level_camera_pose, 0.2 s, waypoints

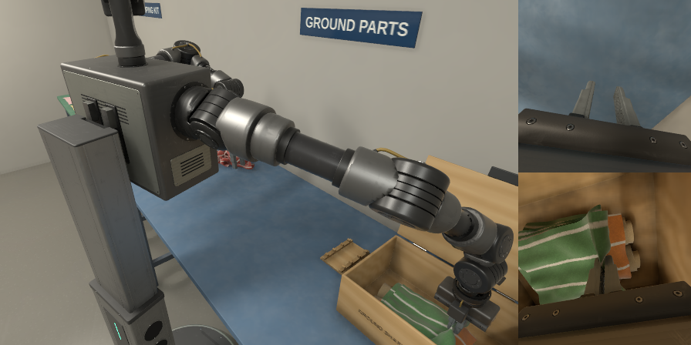R 464 706 479, 8 99 7, 60 0 -80, 4. L -89 586 1101, 8 99 -11, 70 2 71, 31. Base. Camera 803, -1 49 87, 100 1 0
R616677370508599507560500420004 L478647525508599489570502571031 B500500500

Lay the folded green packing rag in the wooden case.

R618680368507600506560501420000
